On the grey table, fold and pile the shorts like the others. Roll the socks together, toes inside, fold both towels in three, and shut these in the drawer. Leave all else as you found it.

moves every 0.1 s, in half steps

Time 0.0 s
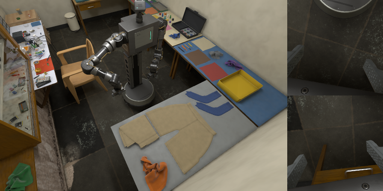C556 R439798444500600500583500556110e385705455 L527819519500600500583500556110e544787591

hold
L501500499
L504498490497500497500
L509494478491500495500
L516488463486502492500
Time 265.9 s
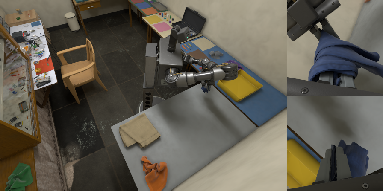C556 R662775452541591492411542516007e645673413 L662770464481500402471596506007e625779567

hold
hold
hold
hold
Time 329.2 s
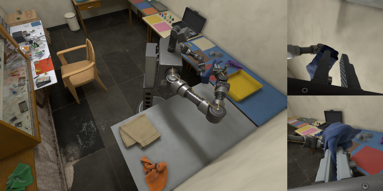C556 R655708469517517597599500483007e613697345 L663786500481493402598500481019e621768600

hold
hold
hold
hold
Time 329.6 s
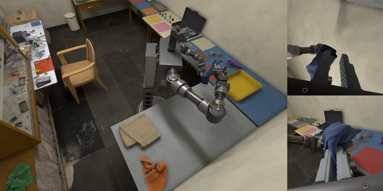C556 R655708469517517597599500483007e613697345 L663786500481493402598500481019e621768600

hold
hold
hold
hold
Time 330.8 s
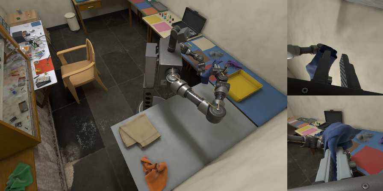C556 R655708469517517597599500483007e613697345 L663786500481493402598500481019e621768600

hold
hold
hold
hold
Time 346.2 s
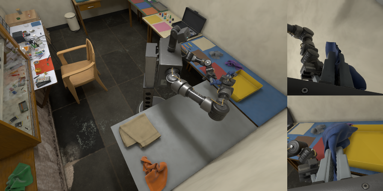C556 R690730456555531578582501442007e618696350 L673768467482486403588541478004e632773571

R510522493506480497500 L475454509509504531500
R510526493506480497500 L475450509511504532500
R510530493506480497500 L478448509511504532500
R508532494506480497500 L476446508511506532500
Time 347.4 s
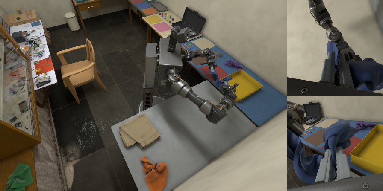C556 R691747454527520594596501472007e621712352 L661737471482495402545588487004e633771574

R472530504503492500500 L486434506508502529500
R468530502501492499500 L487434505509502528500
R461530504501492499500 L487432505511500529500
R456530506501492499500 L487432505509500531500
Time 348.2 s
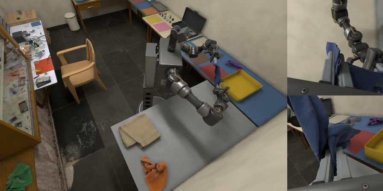C556 R677758455518517597598501482007e618718350 L657711473482500402509600498004e643758572

hold
L500498500
hold
hold
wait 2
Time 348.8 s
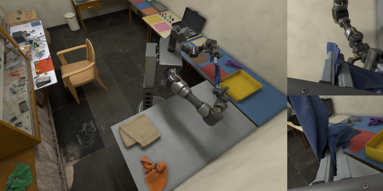C556 R677758456518517597598501482007e618718350 L657711473481500402508600498004e644758572

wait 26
R499500499500500500540
R499500499500500500540
R500500500500500500540
R500500500500500500540
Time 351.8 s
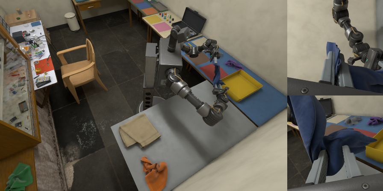C556 R677758455518517597598501481035e618718350 L657711473481500402509600498004e644758572

R500498500500500500540
R500498500500500500540
R500498500500500500531
hold
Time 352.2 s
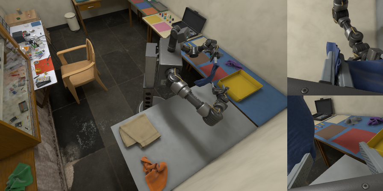C556 R677758455518517597598501481088e618718350 L657711473481500402509600498004e644758572

hold
hold
hold
hold
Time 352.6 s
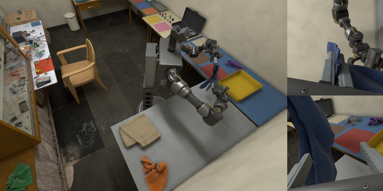C556 R677758455518517597598501481088e618718350 L657711473481500402509600498004e644758572

R498500496
R497500483 L499498501
R495502468 L499496501
R491502451 L497490500
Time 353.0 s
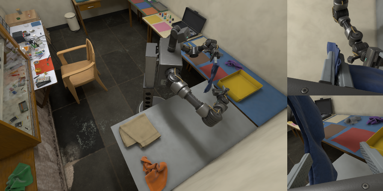C556 R676759451518517597598501481088e616718348 L657710473481500402508600498004e644757572

R488502440 L496488499
R487502438 L496486499
R484502444499500499500 L496484502
R480504451 L497482503
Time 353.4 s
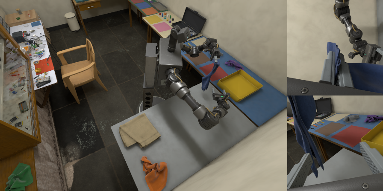C556 R673759439519518597598500481088e609717343 L656707473481500402508600498004e645756571

R478504460501500499500 L497480503
R474504470504500498500 L497480500
R471508473507500498500 L497478500
R468514478510500498500 L497476500
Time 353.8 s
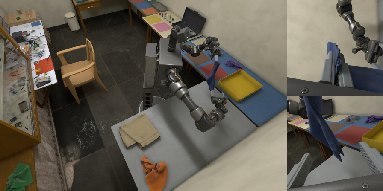C556 R669760433519515597598500481088e602717339 L656704473481500402509600498004e647753571

R468520481514500497500 L497474503
R467528485514500497500 L497472503
R468536487514500497500 L497470500
R467542491516498498500 L497466500
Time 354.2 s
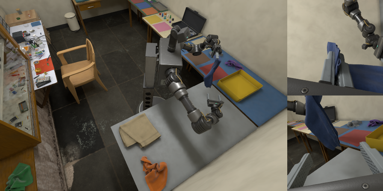C556 R662766429519504598598500481088e597723337 L655698474481500402509600498004e649749571

R466548493516500498500e495538506 L497466500
R463552498514500497500e496544510 L497464500
R465552503514500497500e495548511 L497464500
R469544504513500498500 L499470501e511482483
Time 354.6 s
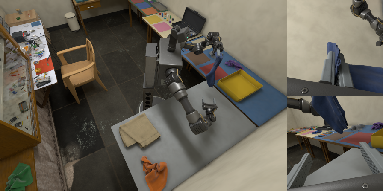C556 R655775429519495598598500481088e596732339 L655691474481500402509600498004e652744570

R479532505508500497500 L499480501e508492477
R487516505504500498500 L500488500e505498483
R496506502
hold
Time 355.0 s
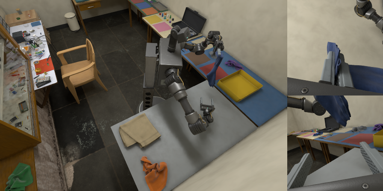C556 R652780429519491598598500481088e595737340 L655689474481500402509600498004e653742567

hold
hold
hold
hold
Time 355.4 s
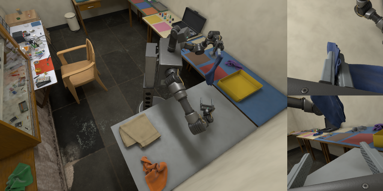C556 R652780429519491598598500481088e595736340 L655688474481500402509600498004e653742567

hold
hold
hold
hold
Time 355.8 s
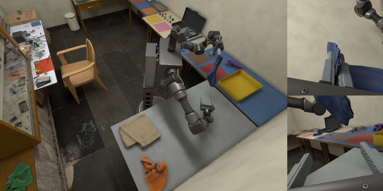C556 R652780429519491598598500481088e595736340 L655689474481500402509600498004e653742567

hold
hold
hold
hold
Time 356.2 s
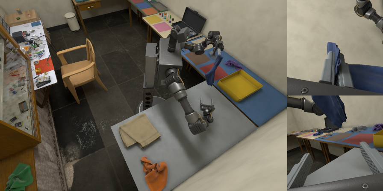C556 R652780429519491598598500481088e595736340 L655689474481500402509600498004e653742567

hold
hold
hold
hold
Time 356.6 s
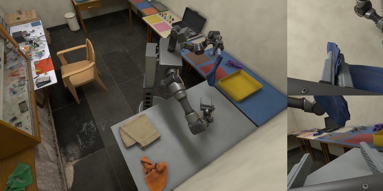C556 R652780429519491598598500481088e595736340 L655689474481500402509600498004e653742567

hold
hold
hold
hold
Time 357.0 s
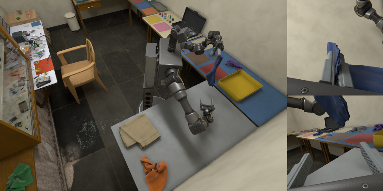C556 R652780429519491598598500481088e595736340 L655689474481500402509600498004e653742567

hold
hold
hold
hold
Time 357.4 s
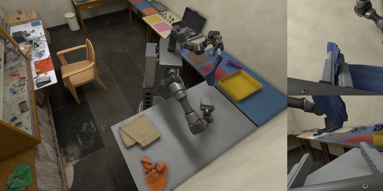C556 R652780429519491598598500481088e595736340 L655689474481500402509600498004e653742567

hold
hold
hold
hold
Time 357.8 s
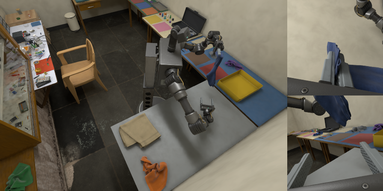C556 R652780429519491598598500481088e595736340 L655689474481500402509600498004e653742567

hold
hold
hold
hold
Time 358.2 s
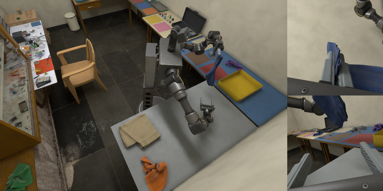C556 R652780429519491598598500481088e595736340 L655689474481500402509600498004e653742567

hold
hold
hold
hold
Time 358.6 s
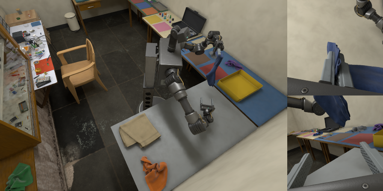C556 R652780429519491598598500481088e595736340 L655689474481500402509600498004e653742567

hold
hold
hold
hold
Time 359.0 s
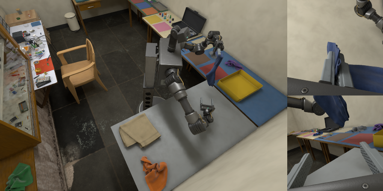C556 R652780429519491598598500481088e595736340 L655689474481500402509600498004e653742567

hold
hold
hold
hold
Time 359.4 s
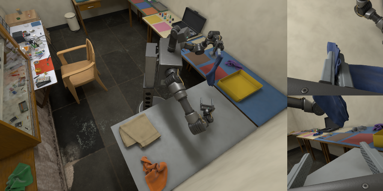C556 R652780429519491598598500481088e595736340 L655689474481500402509600498004e653742567

hold
hold
hold
hold
L500508500
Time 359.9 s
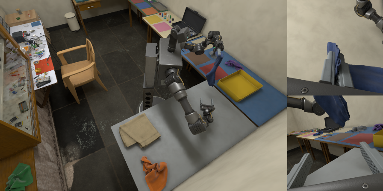C556 R652780429519491598598500481088e595736340 L655689474481500402509600498004e653742567

L500518500500498503500
L500528500
L500536500502500504500
L500540500502500504500
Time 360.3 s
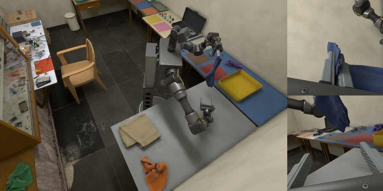C556 R652780429519491598598500481088e595736340 L655694474482500402507600499004e651747567

L500542500500500506500
L500542500500500506500
L500542500503500506500
L500542500503500506500
